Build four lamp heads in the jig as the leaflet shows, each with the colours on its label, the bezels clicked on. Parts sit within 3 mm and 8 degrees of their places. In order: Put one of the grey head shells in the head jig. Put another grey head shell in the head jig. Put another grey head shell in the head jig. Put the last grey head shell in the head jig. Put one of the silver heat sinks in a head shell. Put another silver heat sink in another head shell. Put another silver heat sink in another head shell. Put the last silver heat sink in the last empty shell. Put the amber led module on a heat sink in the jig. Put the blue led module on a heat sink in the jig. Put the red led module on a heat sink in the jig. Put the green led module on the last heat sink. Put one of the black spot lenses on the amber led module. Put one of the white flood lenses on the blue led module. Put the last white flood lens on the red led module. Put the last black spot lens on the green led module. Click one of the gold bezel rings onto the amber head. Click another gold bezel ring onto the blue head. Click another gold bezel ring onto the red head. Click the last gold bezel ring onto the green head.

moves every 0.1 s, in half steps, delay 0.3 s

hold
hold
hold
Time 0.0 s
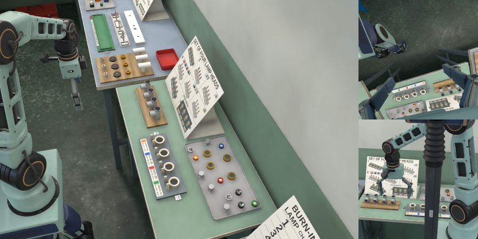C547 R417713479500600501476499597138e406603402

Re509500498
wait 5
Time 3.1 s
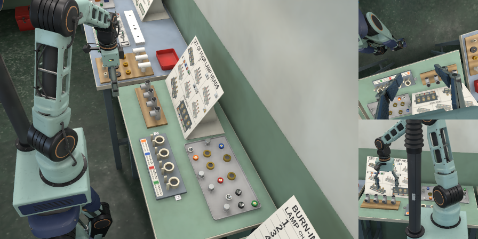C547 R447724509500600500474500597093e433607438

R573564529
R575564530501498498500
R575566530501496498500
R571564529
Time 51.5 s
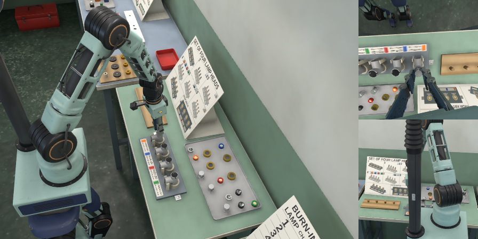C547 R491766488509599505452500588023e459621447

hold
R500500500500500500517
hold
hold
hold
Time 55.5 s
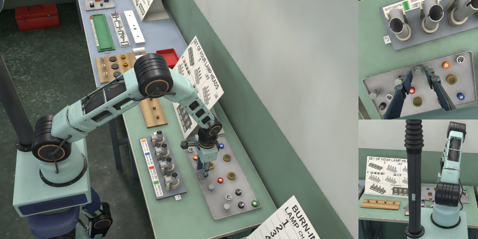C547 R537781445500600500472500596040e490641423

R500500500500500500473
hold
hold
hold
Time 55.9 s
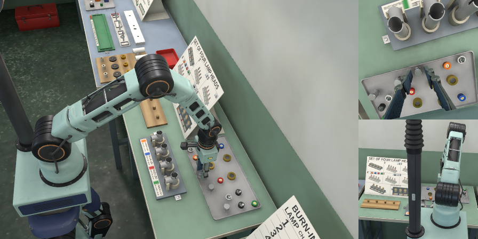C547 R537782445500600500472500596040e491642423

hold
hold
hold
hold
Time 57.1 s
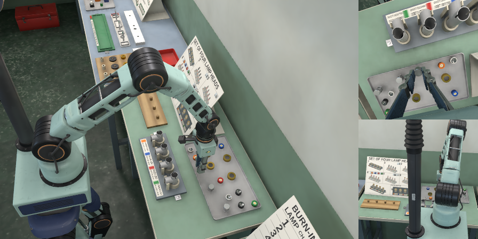C547 R533773447501600500472500596023e487636422

R426458545
R425464549
R423472550
R425482549
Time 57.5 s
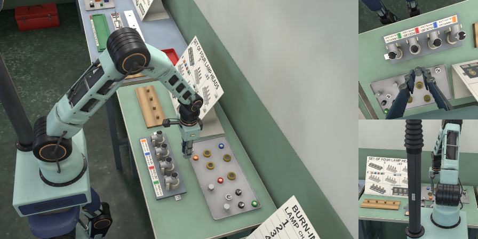C547 R518762457501600500472500596023e475624426

R439498538
R458510526
R478518513
R492520506
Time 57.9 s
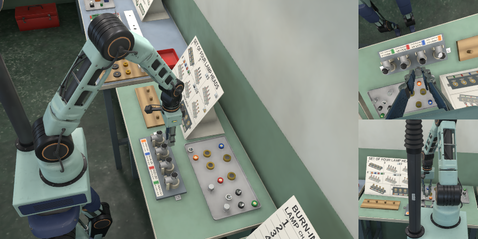C547 R500757468501600500472500596023e463617432

R499514502
hold
R500502500500498500500
hold
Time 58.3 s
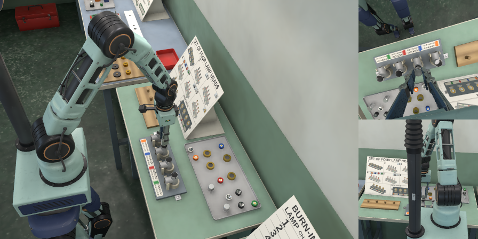C547 R497761470500600500472500596023e464618435

R500500500
hold
hold
hold
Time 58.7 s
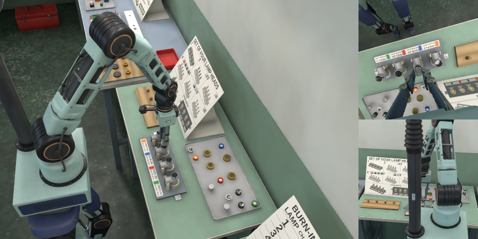C547 R497761470500600500471500596023e464619435

R500502500
R500506500
R500510500
R500512500
R500510500
R500510500
R501510498
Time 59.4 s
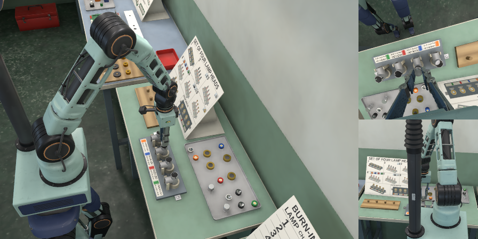C547 R497763470500600500471500596023e465620436

R501510498
R500510500
R500510500
R500508500
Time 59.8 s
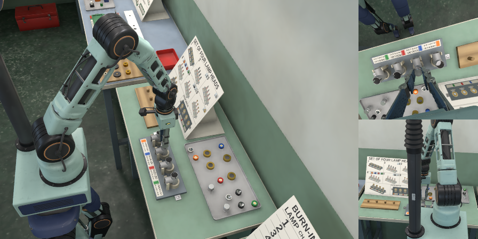C547 R497765470500600500471500596023e466621437

R500504500
hold
hold
R500500500500500500517
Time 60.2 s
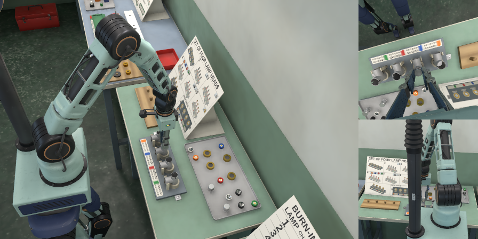C547 R498767470500600500471500596023e467622438

hold
hold
hold
hold
hold
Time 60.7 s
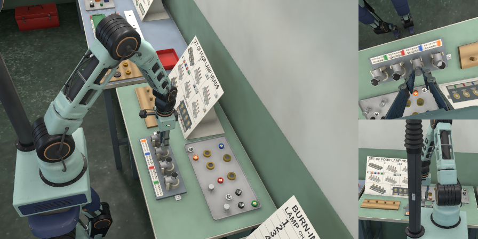C547 R497767470500600500471500596029e467622438

hold
hold
R500498500
R502492501
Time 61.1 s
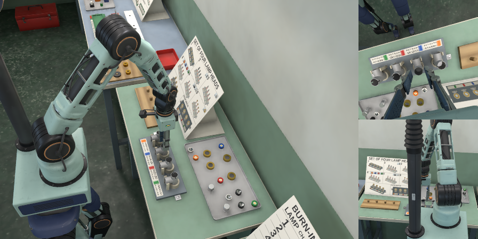C547 R497767470500600500471500596040e467622438

R508482494
R521476485
R543484464
R566496445
R576504437
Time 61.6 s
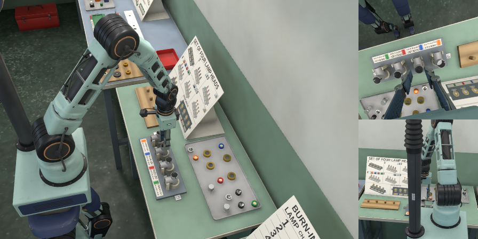C547 R500763469500600500471500596040e466620435

R579508436
R579514434
R577518433500502500500
R577520435
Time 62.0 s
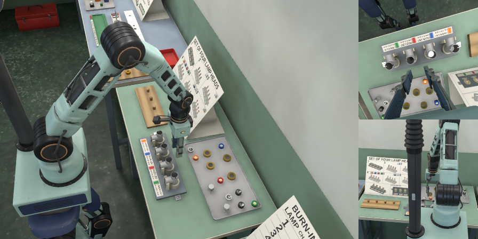C547 R513763457500600500471500596040e471622429

R576522437
R574524439
R571524440
R558526451
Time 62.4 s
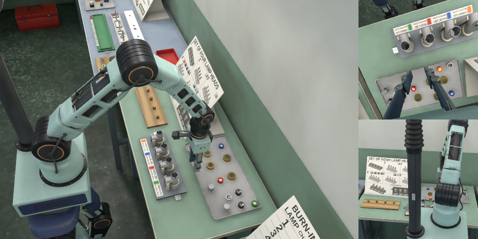C547 R532768441499600500471499596040e483630418

R540528465
R521526483
R508522494
R501514498
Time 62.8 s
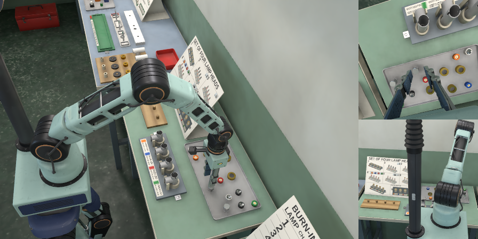C547 R544773430499600500471499596040e490639412

R500506500
hold
R499502502
hold
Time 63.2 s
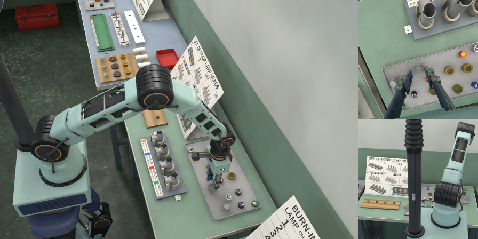C547 R546777429500600500471500596040e492641412

R500500500
hold
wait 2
R498500499
hold
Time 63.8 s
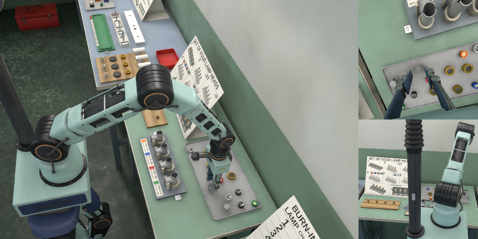C547 R546777429500600500471500596040e492641412

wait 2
R500510500
R500520500
R500522500
R500518500e508512494
